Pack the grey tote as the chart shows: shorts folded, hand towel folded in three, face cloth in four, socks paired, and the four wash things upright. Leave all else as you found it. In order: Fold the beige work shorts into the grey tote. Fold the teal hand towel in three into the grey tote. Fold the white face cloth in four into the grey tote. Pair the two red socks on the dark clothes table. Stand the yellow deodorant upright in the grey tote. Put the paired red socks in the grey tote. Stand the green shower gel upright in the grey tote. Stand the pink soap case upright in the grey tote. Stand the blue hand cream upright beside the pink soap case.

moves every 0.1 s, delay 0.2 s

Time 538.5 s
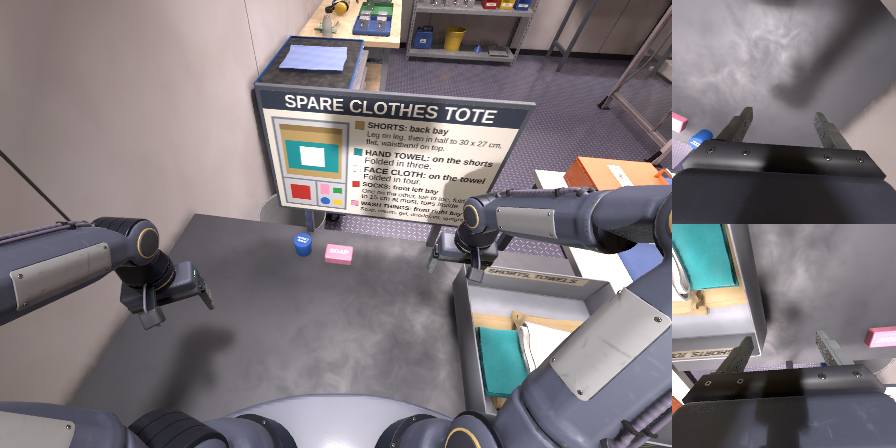C549 R570656347502600509401500515091e582545286 L427643314500600500406500466088e423537251 E500549

R456505523
R458506522500500501505
R460506521
R460506522
R462507521
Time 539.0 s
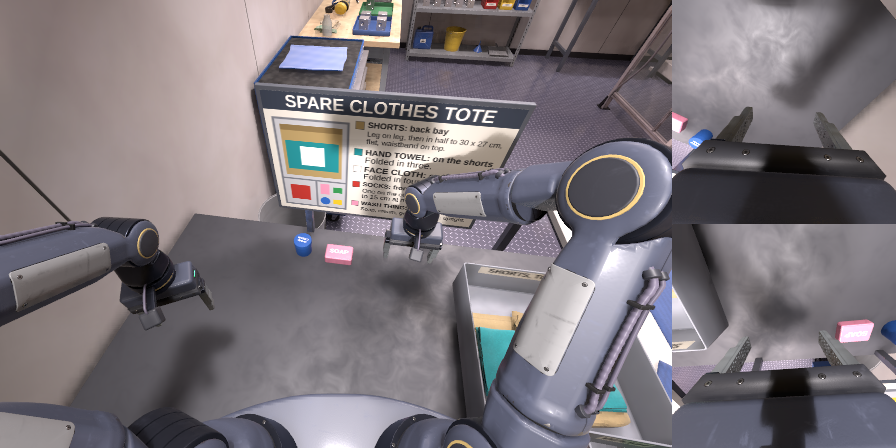C549 R546659360502600508401501516099e571550301 L427643313500600500406500466088e423537251 E500549

R462508521501500500503
R462509521
R462511520
R464513519e477524521
R467515518500500500503
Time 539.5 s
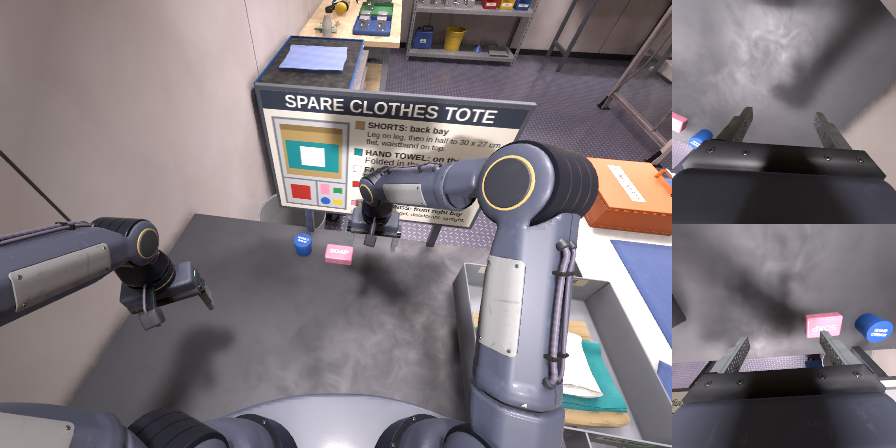C549 R525664372502600509401500516102e557559313 L427643313500600500406500466088e423537251 E500549

R472517517
R477521516
R483528514
R489533511501499501500
R495523506
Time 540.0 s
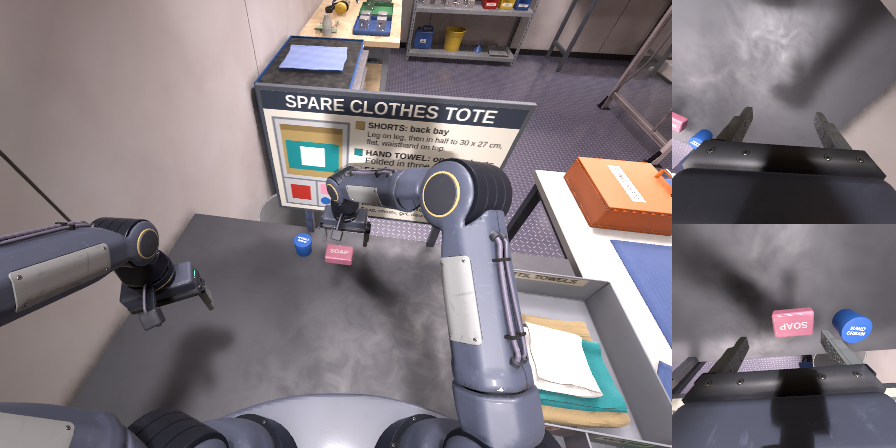C549 R508673382502600508401501516105e545572323 L428643313500600500406500466088e423537251 E500549

hold
hold
R501499499
hold
hold
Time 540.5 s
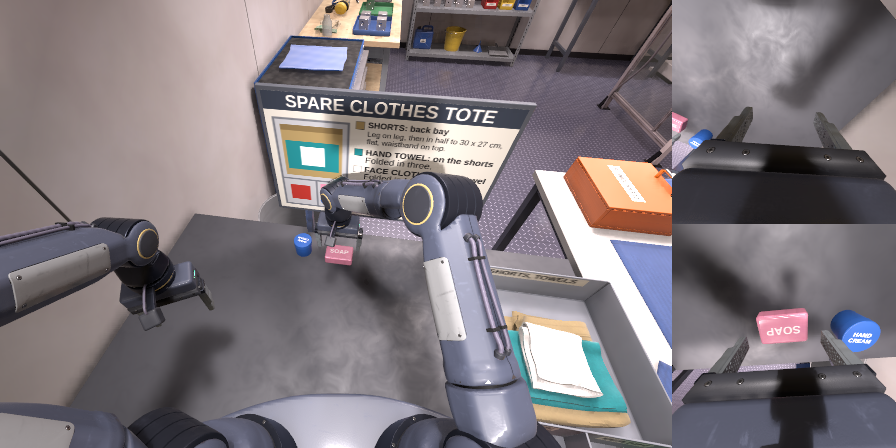C549 R505682385501600509401500515105e541580327 L428643313500600500406500466088e423537251 E500549

hold
R502499499
hold
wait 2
R501507499
R502513499500500500497
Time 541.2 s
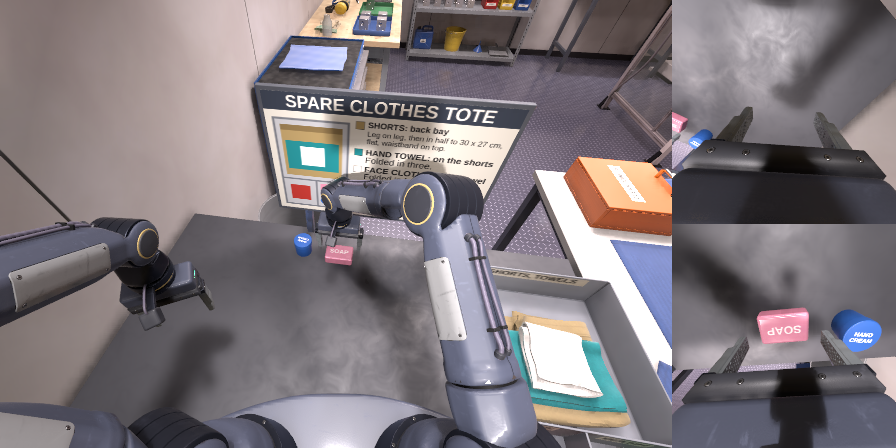C549 R505682385501600509401500515105e542580327 L428643313500600500406500466088e423537251 E500549

R502516500
R501515501
R501515500
R501513500
R501513500
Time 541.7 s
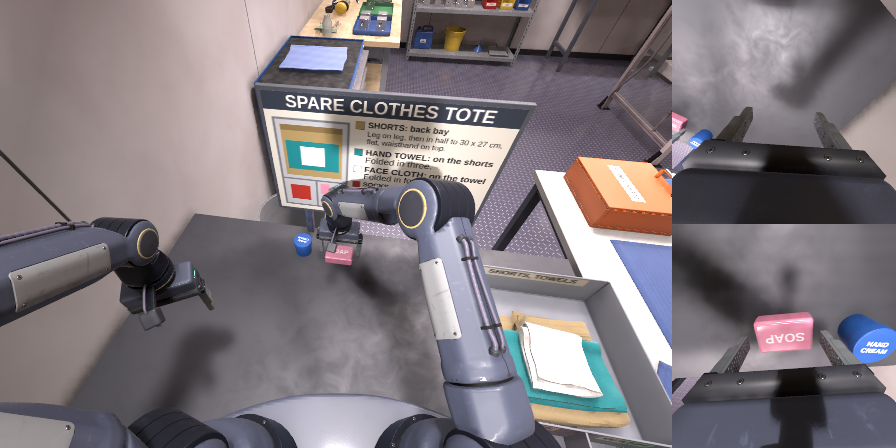C549 R505690386501600508401500515102e541584329 L428643313500600500406500466088e423537251 E500549

R501512500
R501507500
hold
hold
hold
